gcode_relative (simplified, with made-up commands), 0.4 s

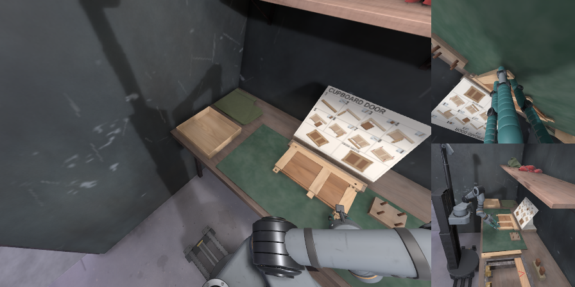R 469 -37 859, 69 0 -72, -72 0 -69, 34. Base. Camera -8 221 1590, 43 43 -80, 71 -71 0

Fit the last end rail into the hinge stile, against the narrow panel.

G91 G1 X-0.6 Y-0.7 Z3.8 A0.0 B0.0 C0.0 S40.7
